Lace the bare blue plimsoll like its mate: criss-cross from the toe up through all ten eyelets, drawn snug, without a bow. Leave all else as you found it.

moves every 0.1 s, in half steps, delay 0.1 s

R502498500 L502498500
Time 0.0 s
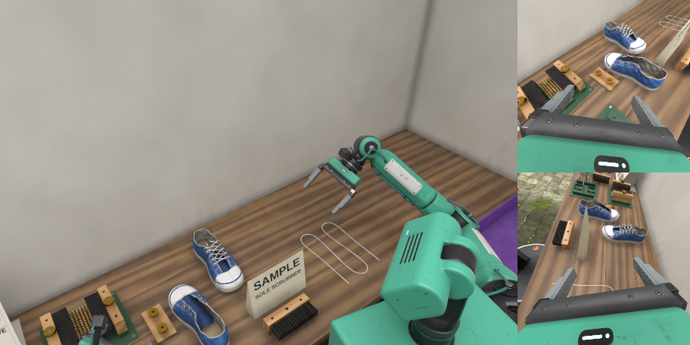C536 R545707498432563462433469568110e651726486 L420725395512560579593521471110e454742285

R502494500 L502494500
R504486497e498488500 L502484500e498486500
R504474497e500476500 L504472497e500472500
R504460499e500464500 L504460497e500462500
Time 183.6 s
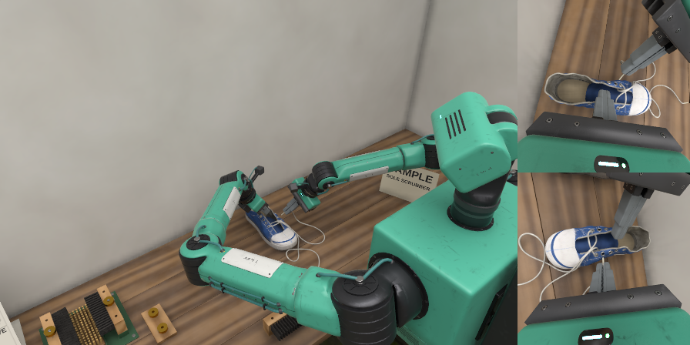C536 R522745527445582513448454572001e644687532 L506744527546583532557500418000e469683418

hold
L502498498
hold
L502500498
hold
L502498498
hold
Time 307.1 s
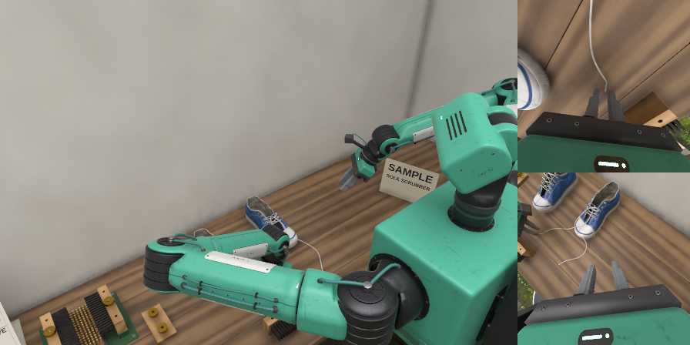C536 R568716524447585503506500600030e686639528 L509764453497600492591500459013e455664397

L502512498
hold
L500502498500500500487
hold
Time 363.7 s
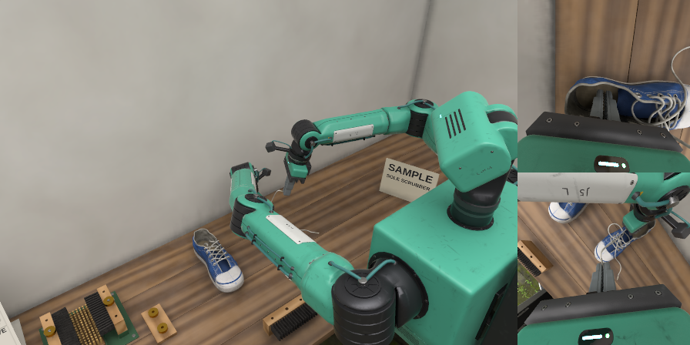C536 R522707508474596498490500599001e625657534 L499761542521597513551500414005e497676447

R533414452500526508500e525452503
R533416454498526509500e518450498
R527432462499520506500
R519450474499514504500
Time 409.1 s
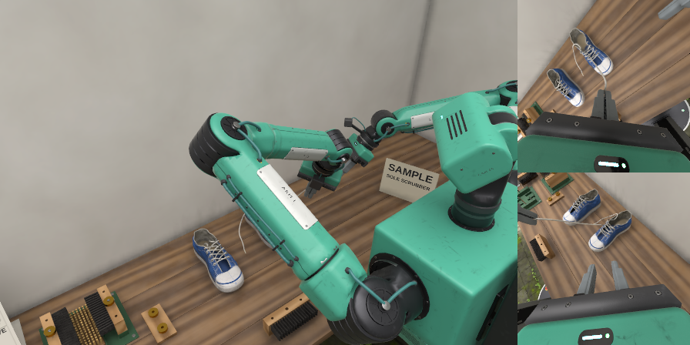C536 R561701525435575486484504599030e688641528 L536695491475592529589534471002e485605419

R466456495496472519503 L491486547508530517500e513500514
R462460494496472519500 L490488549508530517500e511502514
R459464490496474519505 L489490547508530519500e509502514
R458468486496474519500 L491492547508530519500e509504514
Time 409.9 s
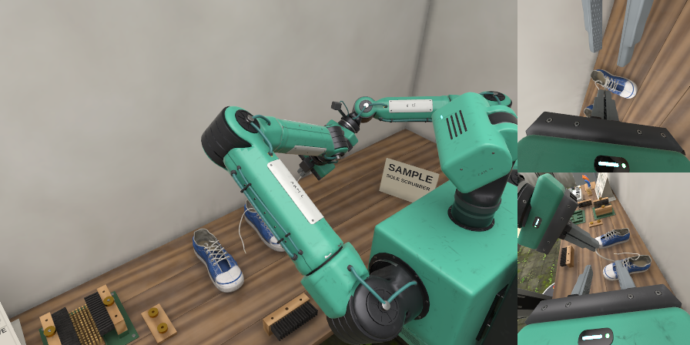C536 R544686522430554453445501584043e676652533 L533691512470580551557559442002e491604424

L499496504502504502500
hold
hold
L499498496500500500500
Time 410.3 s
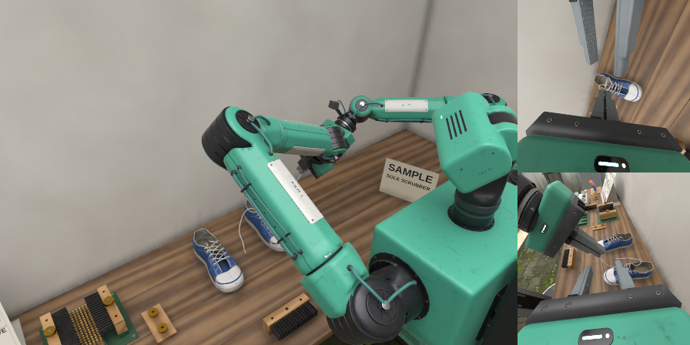C536 R543685521430552451443500582043e673654534 L533690514470579554553561441002e491604424

hold
hold
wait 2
R488506484500500500495
R476516474500500500490
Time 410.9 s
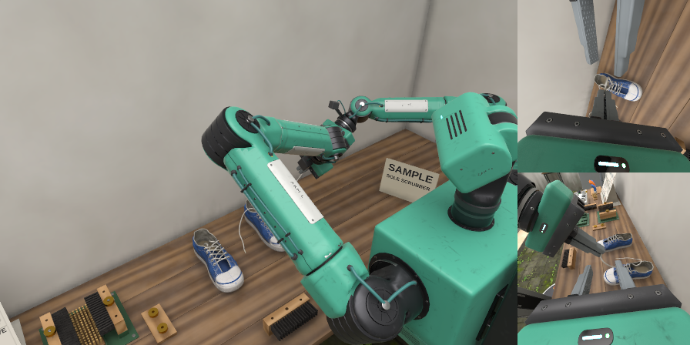C536 R543685521430552451443500582043e673654534 L533690514470579554553560441002e491604424

R470520472
R472516475
R484508483
hold
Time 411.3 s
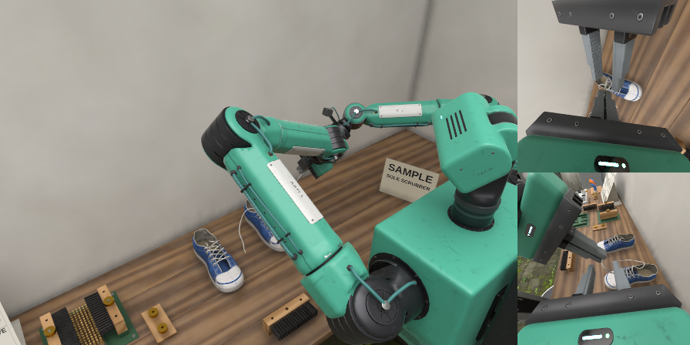C536 R537689516430552451443501582033e668655535 L533690514470579554553560441002e491604424

hold
R500496498502500500466
hold
R499498496500500500500
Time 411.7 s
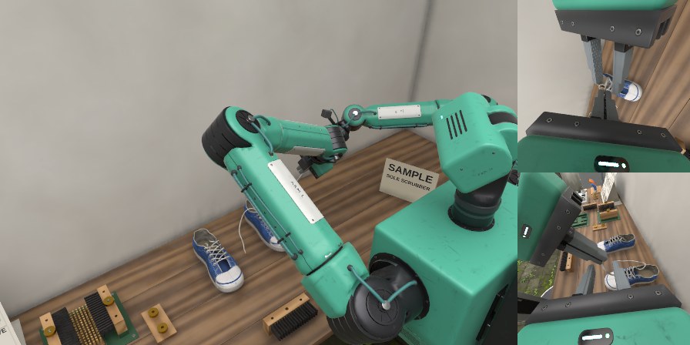C536 R537690516430552451443500582028e668655535 L533690514470579554553560441002e491604424

hold
hold
R500498498
R500498498
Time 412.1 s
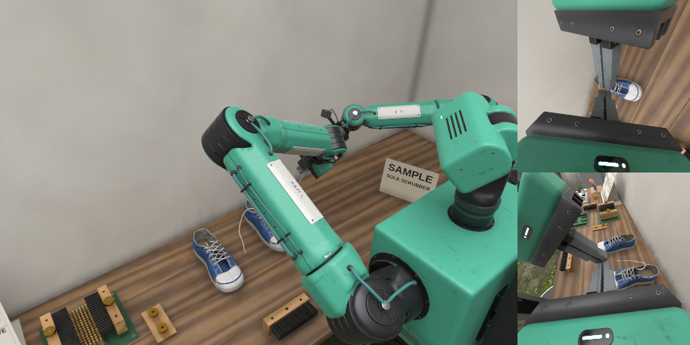C536 R536690516430552451443500582002e668655535 L533690514470579554553560441002e491604424

hold
hold
hold
L497498495500500500513
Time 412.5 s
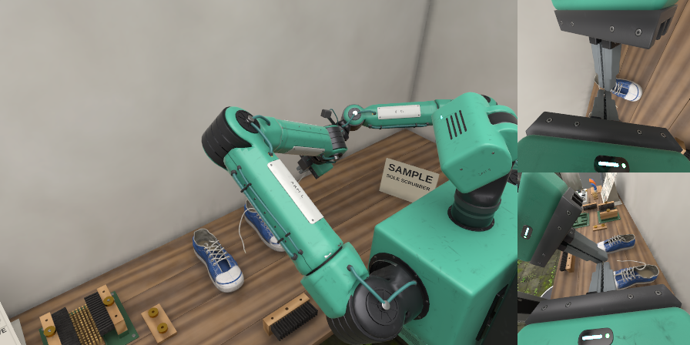C536 R536690516430552451442500582002e668655535 L533690514470579554553560441002e491604424

L492498491500500500520
L485496487
L482496483
L487496486
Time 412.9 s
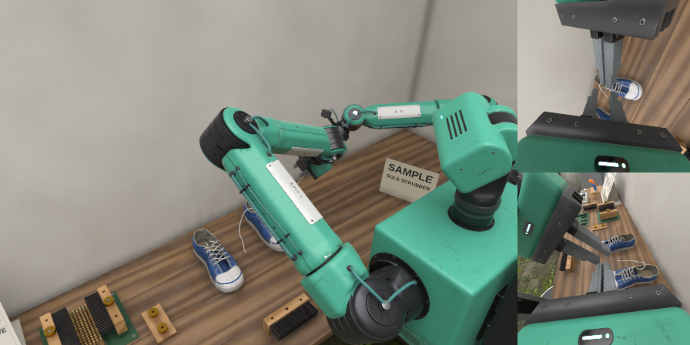C536 R537690516430552451443500582002e668655535 L531690513470579554553560441022e490604423

hold
hold
hold
hold
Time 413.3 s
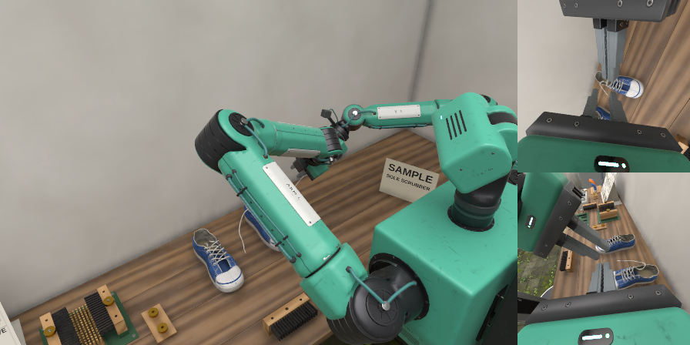C536 R536690516430552451443500582002e668655535 L529690512470579554553560441022e488604421

hold
hold
R502518508e496506501 L484512499499502494500
R506540519502502502500 L466528503498504488500
R507564531505504503500 L442544506494508481500
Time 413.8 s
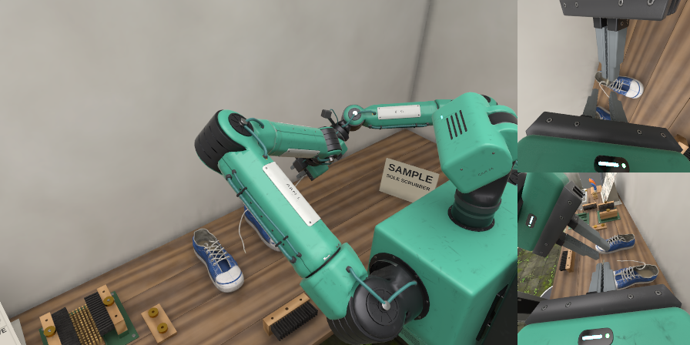C536 R537691517430552451443500582002e668655535 L528691512472580553554559440022e487605421

R509582541 L430556506491510475500
R511588545504504501500 L426560505490510473500e436566466
R511588545505504503500 L426560505492510473500e444568469
R507588543505504503500 L430560506492510473500
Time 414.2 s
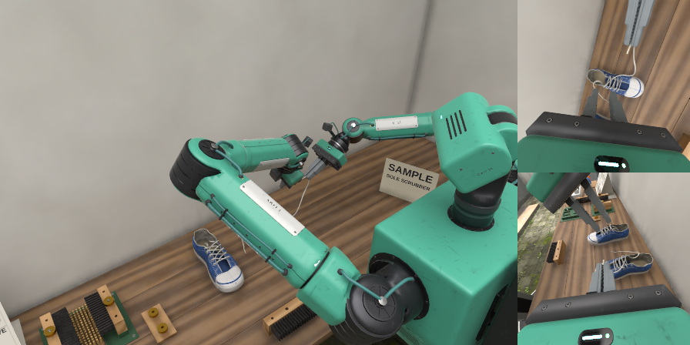C536 R539708526428552454445497583002e669664535 L514703514489586549559545433022e473617415

R496588540505504503500e477546499 L433564512490510473496
R476588534507506503500 L443570522487510476500
R459584527507506505500 L456576532485510479493
R438568515507506505500 L474578542484510481500
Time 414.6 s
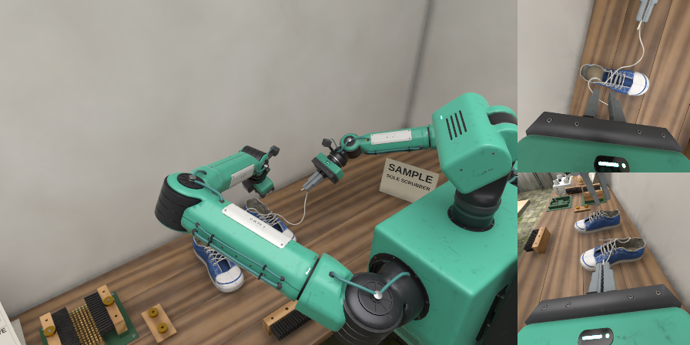C536 R537728535425551458448493585002e666675534 L500718518510590542561527426018e464635412

R421554504507506505500 L492578549483508485496
R422542498507506503500 L503576553481508488500
R432538498505504503500 L507570552483508489494
R447532499505504503500 L509556541486506493500
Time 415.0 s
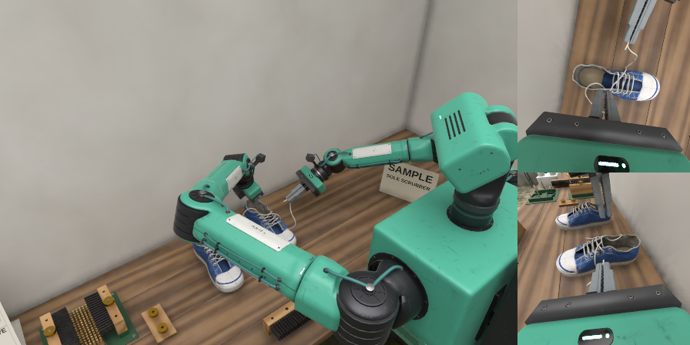C536 R522741537422551463451487586002e651685533 L496735529524593527558509419006e470655425

R463524498 L508538529491502496500
R481510498 L505516513496502499500
hold
hold
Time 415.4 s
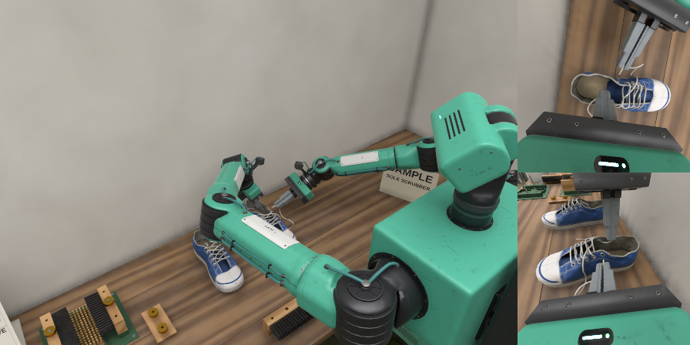C536 R513748537421550465453485587002e642689532 L498745536529594519556499417000e480665435

hold
R500498498 L500500498
hold
hold
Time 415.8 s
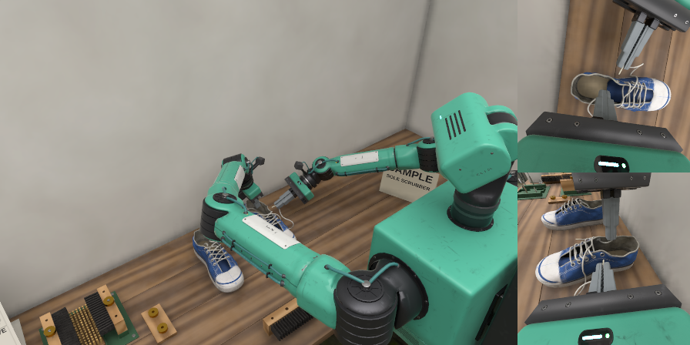C536 R513747537421551466453485587002e642689532 L498745536529594519556500417000e480665435

hold
L501496496
L503496495
hold
hold
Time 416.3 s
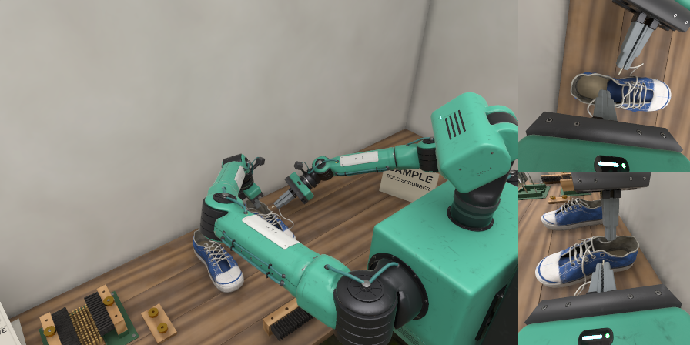C536 R513747537421550466453485587002e642689532 L498745536529594519556500417000e480665435

L500498498
hold
R497498495499498504500
R494498491494496511500
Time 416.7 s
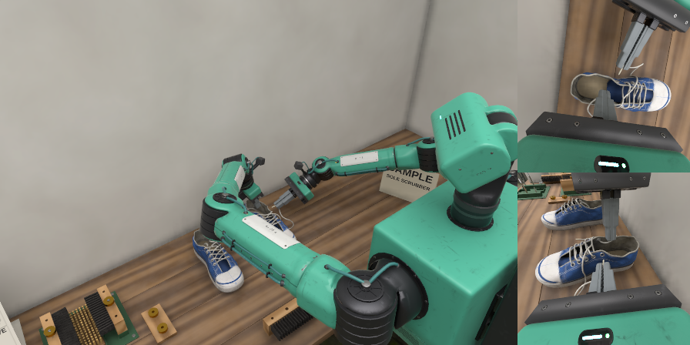C536 R513747537421550465453485587002e642689532 L498745536529594519556500417000e480665435

R492500489494498511500
R490500492497500507500
R491500494
R492500493
